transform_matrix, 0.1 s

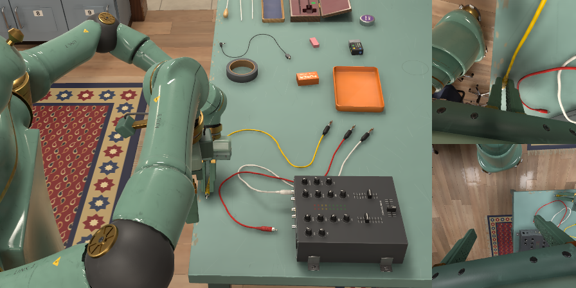R 410 -35 328, 0 0 -100, 0 100 0, 110. L 461 256 17, -10 -46 -88, 98 -22 0, 9. Base. Camera 403 -680 1016, 7 73 -68, 99 -13 -5
right matrix: -1.000 0.000 -0.002 0.410 0.000 1.000 0.000 -0.035 0.002 0.000 -1.000 0.328; gripper: 0.110
left matrix: 0.194 0.976 -0.100 0.461 0.862 -0.218 -0.458 0.256 -0.469 0.002 -0.883 0.017; gripper: 0.009
base: 0.000 0.000 0.000

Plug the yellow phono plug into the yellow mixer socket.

right matrix: -1.000 0.000 -0.001 0.410 0.000 1.000 0.000 -0.035 0.001 0.000 -1.000 0.328
left matrix: 0.194 0.976 -0.099 0.461 0.862 -0.218 -0.458 0.255 -0.468 0.004 -0.883 0.031; gripper: 0.000
